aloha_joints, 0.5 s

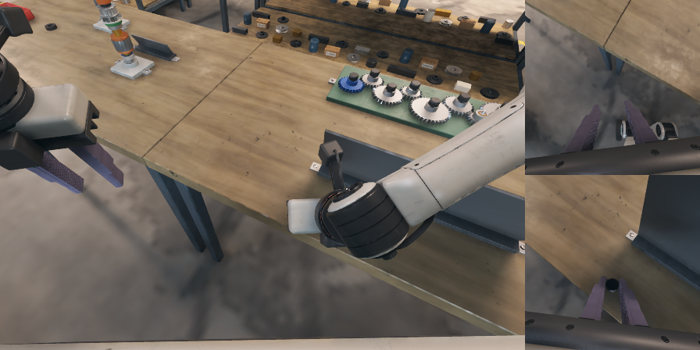R joints 102 25 -126 136 -134 74 121, 385 -104 840, 49 1 -87, 2 -100 0, 25. L joints 111 64 -97 132 95 -91 -102, 369 250 983, 18 3 -98, 17 -98 0, 48. Torso joints 342. Base. Camera 143 -1 1301, 59 -1 -81, -1 -100 0
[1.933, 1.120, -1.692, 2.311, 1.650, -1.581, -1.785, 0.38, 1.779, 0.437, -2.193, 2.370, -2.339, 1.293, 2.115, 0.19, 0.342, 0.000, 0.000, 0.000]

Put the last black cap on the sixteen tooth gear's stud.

[1.934, 1.120, -1.691, 2.311, 1.651, -1.582, -1.786, 0.38, 1.951, 0.490, -2.076, 2.431, -2.104, 1.296, 2.026, 0.00, 0.341, 0.000, 0.000, 0.000]
